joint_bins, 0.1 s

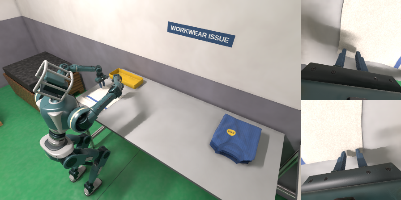R joints 104 7 -117 60 116 -78 -43, 564 -49 831, -2 0 -100, 100 -1 -2, 30. L joints 106 28 -118 69 111 -76 -54, 576 201 831, 1 0 -100, -100 0 -1, 29. Torso joints 258. Base. Camera -340 -1067 1923, 62 43 -66, 58 -82 0

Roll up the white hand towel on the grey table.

127 128 128 128 128 129 128 69 127 128 128 128 128 129 128 68 128 128 128 128
